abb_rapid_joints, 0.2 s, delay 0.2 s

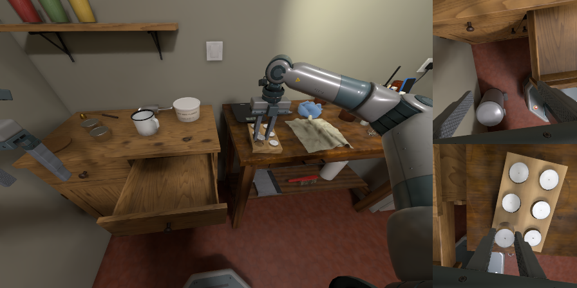R joints 93 46 -79 105 -84 102 -114, 585 -253 211, 0 1 -100, -9 -100 -1, 37. L joints 109 78 -84 123 107 -108 48, 423 438 266, 0 0 -100, 0 -100 0, 128. Torso joints 610. Base. Head -7 41. Camera 138 -10 590, 74 -9 -66, -12 -99 0
T_ROB_R: MoveAbsJ [93.1,45.8,-78.7,105.3,-84.1,102.0,-114.4], vmax, fine, tool0;
T_ROB_R: g_MoveTo 36.9;
T_ROB_L: MoveAbsJ [108.6,78.1,-84.0,123.0,107.0,-107.9,47.8], vmax, fine, tool0;
T_ROB_L: g_MoveTo 128.0;
Set_torso [610.0];
Set_base [0.0,0.0,0.0];
Set_head [-7.0,41.4];

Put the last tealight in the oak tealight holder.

T_ROB_R: MoveAbsJ [92.9,46.0,-78.8,105.3,-84.6,101.8,-114.7], vmax, fine, tool0;
T_ROB_R: g_MoveTo 34.8;
Set_base [0.1,0.0,0.0];
